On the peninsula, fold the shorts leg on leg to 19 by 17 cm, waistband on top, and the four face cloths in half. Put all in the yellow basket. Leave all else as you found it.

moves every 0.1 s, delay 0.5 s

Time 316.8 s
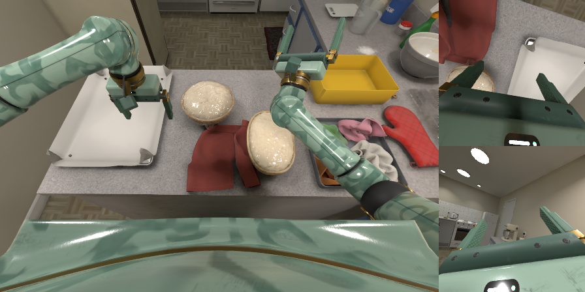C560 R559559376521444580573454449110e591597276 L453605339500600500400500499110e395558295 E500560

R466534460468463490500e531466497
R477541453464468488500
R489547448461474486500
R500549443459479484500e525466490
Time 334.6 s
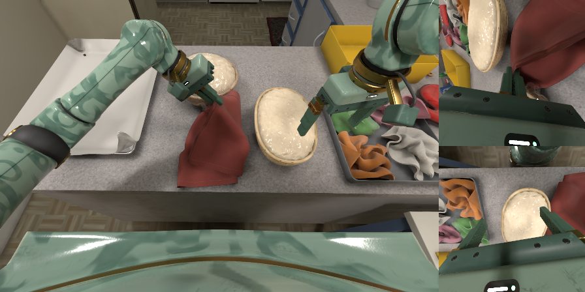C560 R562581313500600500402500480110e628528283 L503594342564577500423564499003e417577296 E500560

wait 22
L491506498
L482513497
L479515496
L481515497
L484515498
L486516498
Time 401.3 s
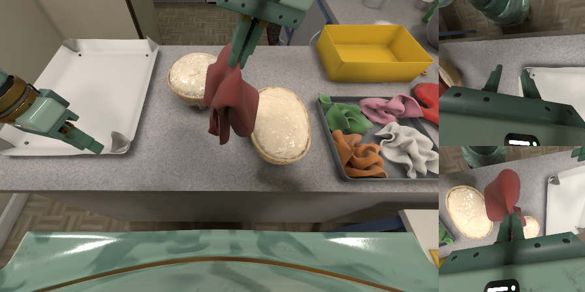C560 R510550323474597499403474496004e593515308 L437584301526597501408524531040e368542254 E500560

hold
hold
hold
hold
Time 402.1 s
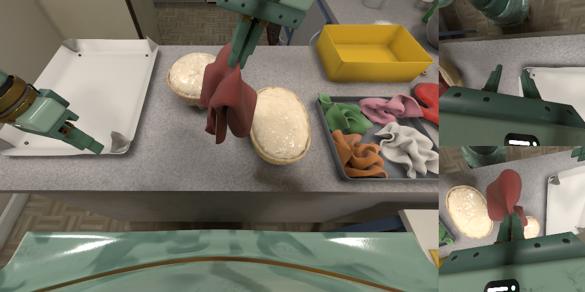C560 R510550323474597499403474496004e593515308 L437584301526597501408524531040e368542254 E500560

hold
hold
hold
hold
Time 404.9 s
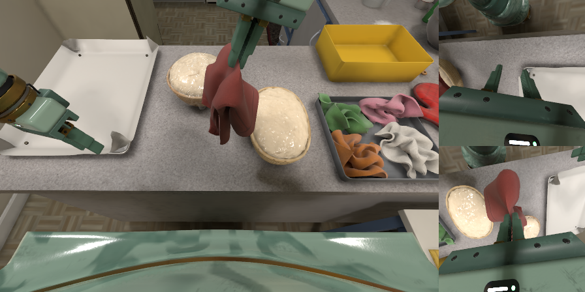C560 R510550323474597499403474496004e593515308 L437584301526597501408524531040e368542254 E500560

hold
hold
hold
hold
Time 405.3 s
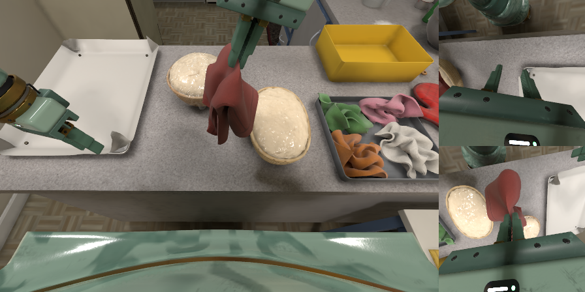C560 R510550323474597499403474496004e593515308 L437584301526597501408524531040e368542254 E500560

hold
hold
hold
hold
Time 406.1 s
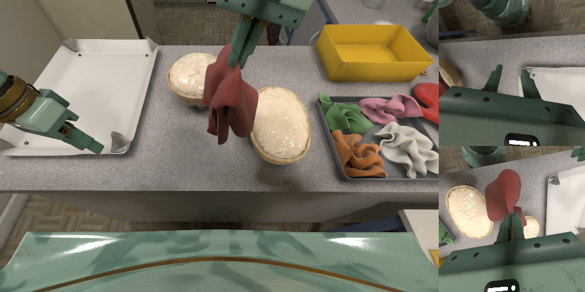C560 R510550323474597499403474496004e593515308 L437584301526597501408524531040e368542254 E500560

R495514505 L486496496501503498500
R490529510 L473492492502506497500
R487535510 L468490490503507496500
R488533509 L470491491503507496500
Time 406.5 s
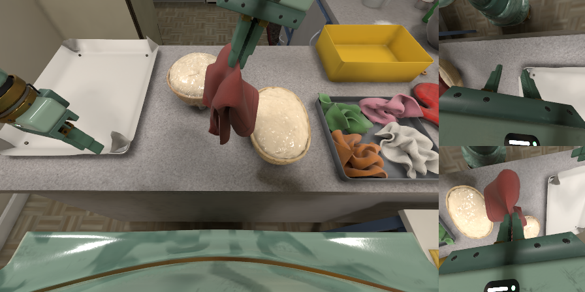C560 R510550323474597499403474496004e593515308 L437584301526597501408524531040e368542254 E500560

R491532508 L473491492503507496500
R492531507 L476491492502507496500
R493531505501500499500 L477492491
R495531504501500498500e493521503 L478493492
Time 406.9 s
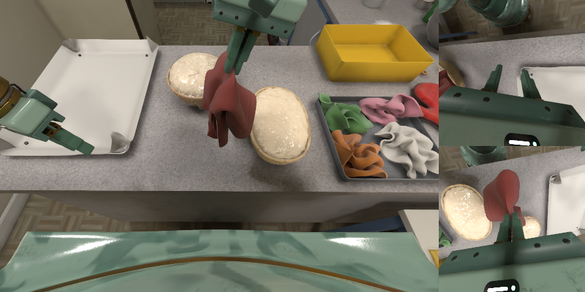C560 R508556325474597499403474496004e591519309 L431582299528596501410526535040e366536247 E500560

R495528502500500497500e491519503 L482494493
R495524501500500497500 L487495494
R493519501500500496500 L492497496
R490515499500500497500
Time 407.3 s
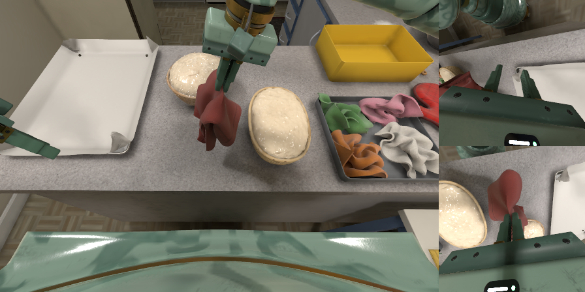C560 R504570329474597499403474496004e587528312 L420578295534594501416529545040e366522231 E500560

R487512499501500497500
R485510499501500497500
R484509499500500497500 L501499500501500500500
R484510499500500497500
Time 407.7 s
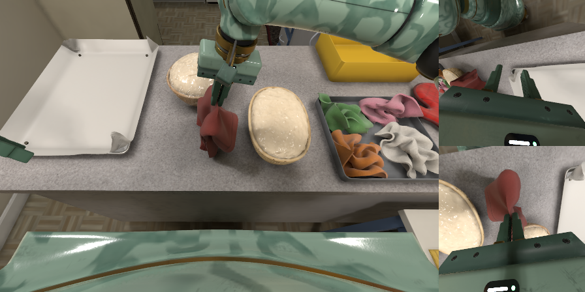C560 R502582330479598499402478496004e583535313 L412576292534594501417530546040e368517224 E500560

R484511499500501497500
R484512499
R484512499501500498500
R484513498501500498500
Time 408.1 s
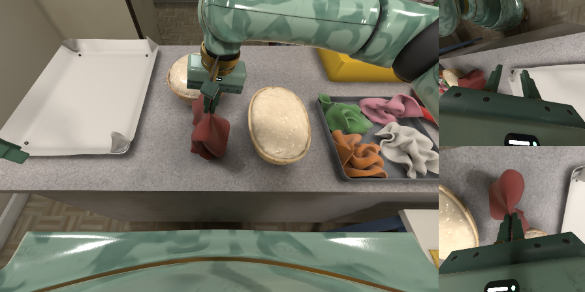C560 R496588330483599499401483495004e576537314 L411576292534594501416530546040e368517224 E500560

R484513498500500498500
R484514499500500498500
R484514499500500498500 L500500500
R484515499501500498500
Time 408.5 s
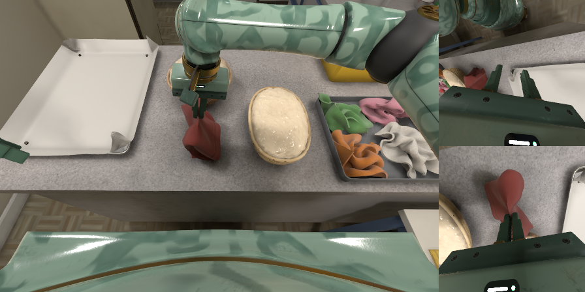C560 R489593330488599499401488496004e567538315 L411575292534594502416530546040e368516223 E500560

R485515499501500498500
R486516499500500497500
R486516499
R486517499501500498500
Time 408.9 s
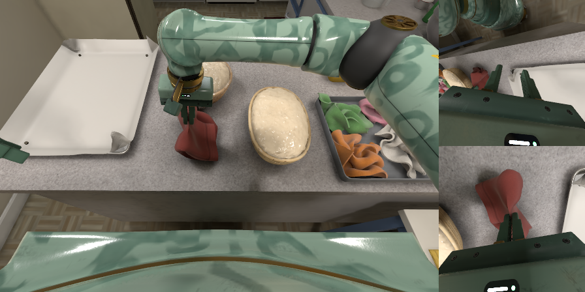C560 R483599329491600499401491496004e558541315 L411575292534594502416530546040e368516223 E500560

R487518499501500498500
R487519499501500498500
R487519499501500498500
R488518499500500498500
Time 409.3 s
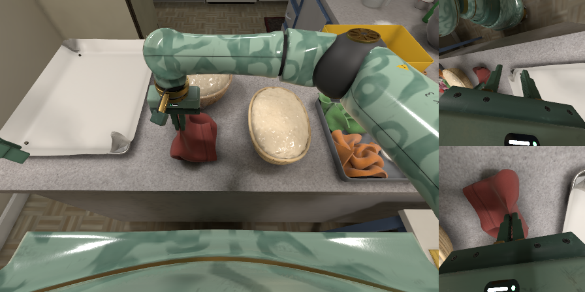C560 R476605329495600499400495496004e549544313 L411576292534594502416530546040e368517223 E500560

R492511499500500498500
hold
R500501500
hold
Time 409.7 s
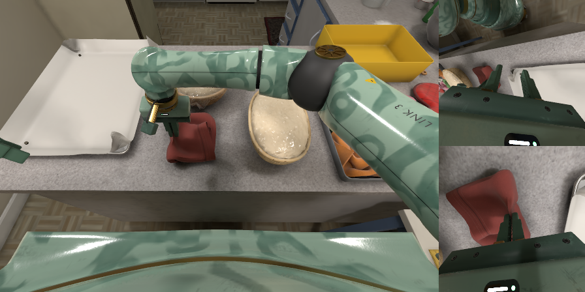C560 R470613329498600500400498495004e541549310 L411576292534594502416530546040e368517223 E500560

hold
hold
hold
hold
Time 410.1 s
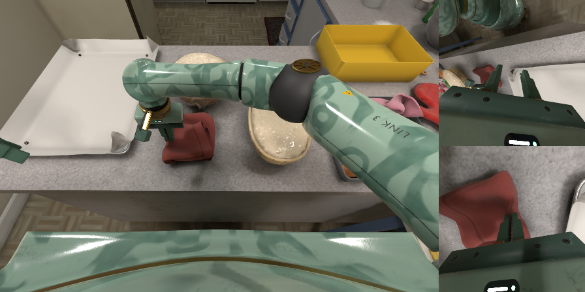C560 R467618328500600500400500495004e535551307 L411576292534594502416530546040e368517224 E500560

hold
hold
hold
hold
hold
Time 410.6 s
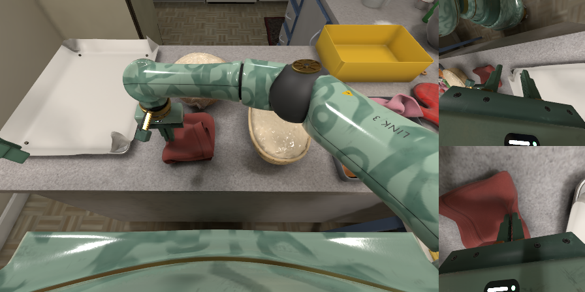C560 R467618328500600500400500495004e535551307 L411576292534594502416530546040e368517224 E500560

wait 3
R501500500500500500511
hold
R500500500
hold
R500499500500500500515
hold
R500497499500500500504
R499495500503500501500
R498492501508500501504
R498489501511500500500
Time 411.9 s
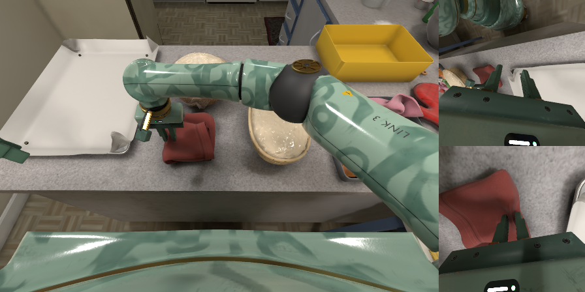C560 R467618329500600500400500495015e535551307 L411576292534594502416530546040e368517223 E500560

R498486500512500500505
R497486500512500501500
R497488500512500501500
R497491500512500500500
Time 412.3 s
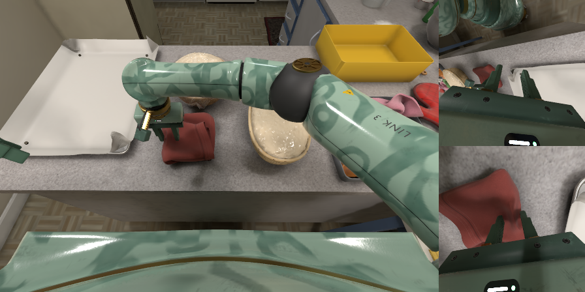C560 R466617329500600501400500495034e535551308 L411576292534594502416530546040e368517223 E500560

R497494500513500500500
R497495501513500501500
R497496500513500501500
R497496500514500500500
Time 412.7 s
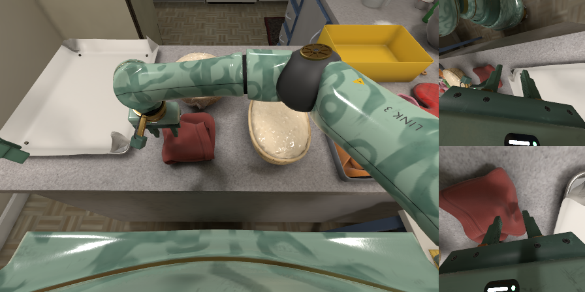C560 R465612329499598518400500495043e537546309 L411576292534594502416530546040e368517223 E500560

R497497500514500500500
R497497500513500501500
R498497500513500501500e494504497
R498498499510500500500
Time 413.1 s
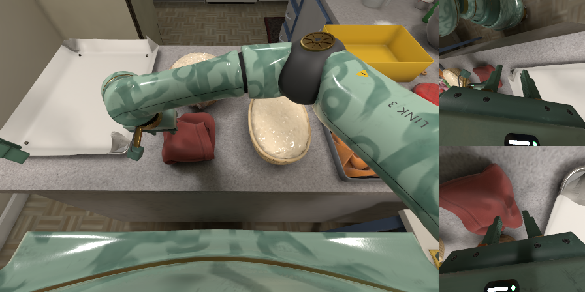C560 R464609329498593536400500495043e536543309 L411576292534594502416530546040e368517223 E500560

R499499499505500500500
hold
hold
R501501500500500499503e501505500
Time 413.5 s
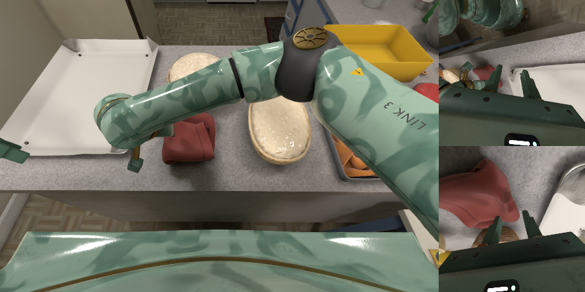C560 R463608330497584554400500495043e533541308 L411576292534594502416530546040e368517224 E500560

R501508501500500495500e495514496
R501515501500501491500e489522491
R500518502501500489500e487527488
R500518502501500489500e489534485
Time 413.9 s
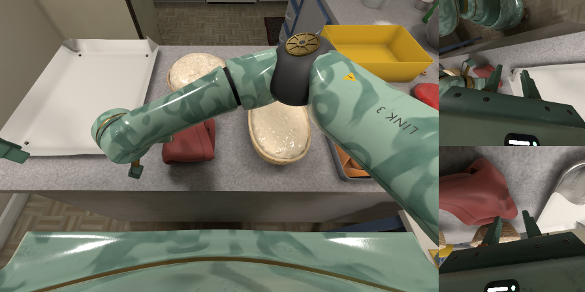C560 R462607330497579562400500495043e531542308 L411576292534594502416530546040e368517224 E500560

R501512501501500493500e494525489
Re498510496
hold
R500499500500500500500
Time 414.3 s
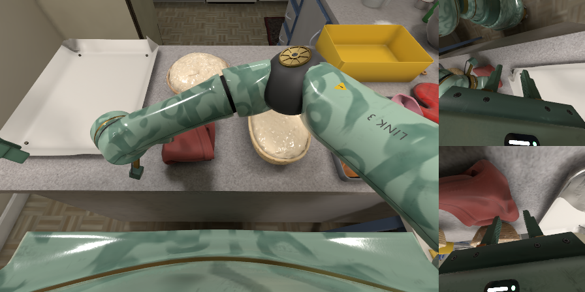C560 R462611330503579561400507496046e529547306 L411576292534594502416529546040e368517223 E500560

hold
R500500499
R501502499
R501504499
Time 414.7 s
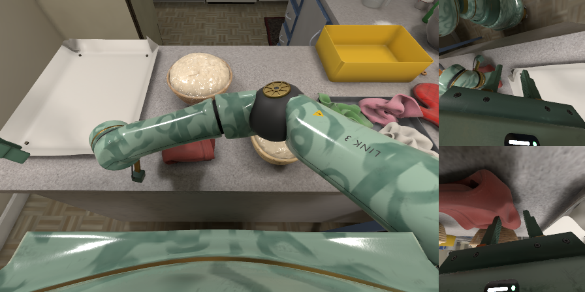C560 R462616331511577562402517496046e527556302 L411576292534594502416530546040e368517224 E500560

R501505500
R500506500
R500506500
R500505499
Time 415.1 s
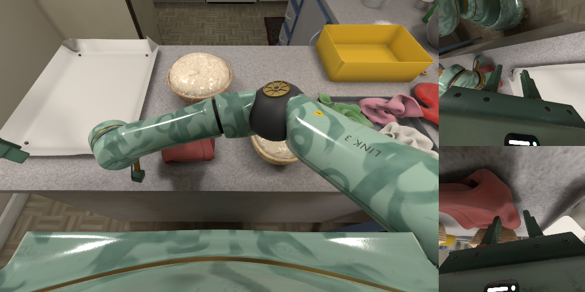C560 R462616331511578562402517496046e526556302 L411576292534594502416530546040e368516223 E500560

R501505500e501507498
R501505500
hold
hold
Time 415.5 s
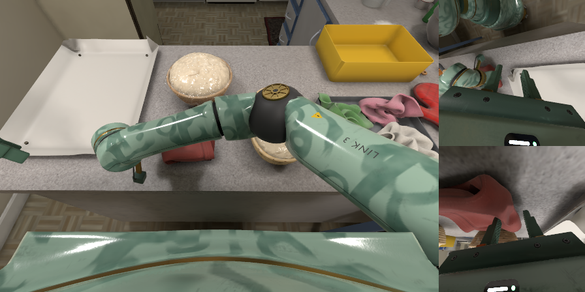C560 R463618331511578562402518496046e526557301 L411576292534594502416530546040e368517223 E500560

hold
R501500500500500500494
R503500500500500500487
hold
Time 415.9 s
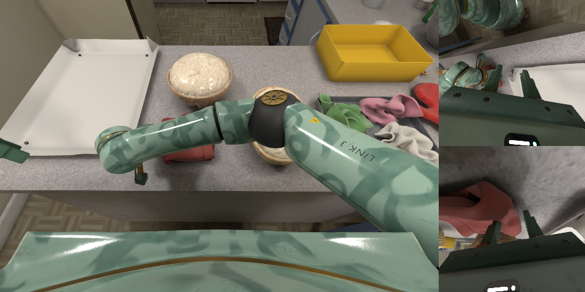C560 R463620331511578562402517496046e527560300 L411576292534594502416530546040e368517223 E500560

R503501500500500500490
R503501500500500500490
R503501500500500501495
R503502500
R503502500499500500490
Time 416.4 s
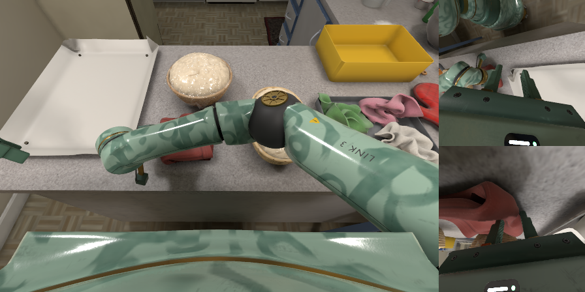C560 R463620331511577562402518496033e527560301 L411576292534594502416530546040e368517223 E500560

R502502500499500500491
R502503500499500500497
hold
hold
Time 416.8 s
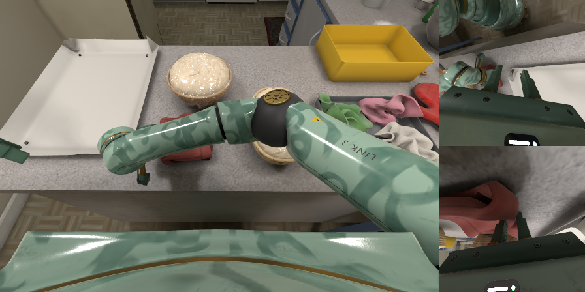C560 R464620331511577563402517496019e528560301 L411576292534594502416530546040e368517224 E500560

hold
R501503501500501500495
R502503501500501500495
hold
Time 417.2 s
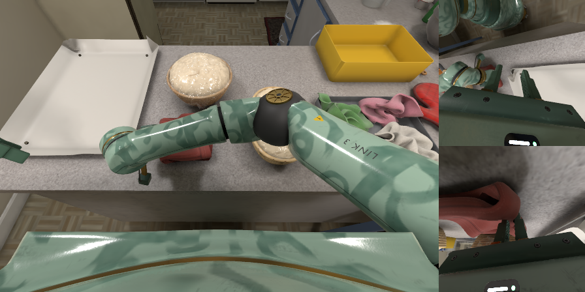C560 R465620331511577562402517495009e529560302 L411576292534594502416530546040e368517224 E500560

hold
hold
hold
hold
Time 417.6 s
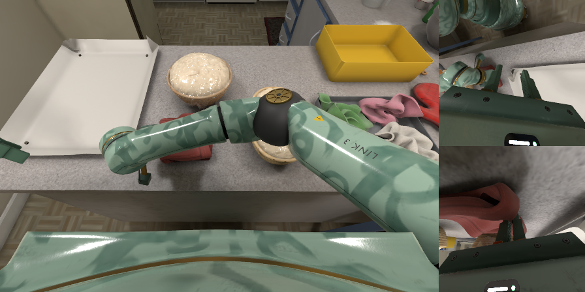C560 R465620331511577563402518496006e528560302 L411576292534594502416530546040e368517224 E500560

hold
R506492501499500506500
R510481501499500512500
R512474502499500515500
R512472501499500515500
R511472500499500514500
R511472501500500514500
R512473501500500514500
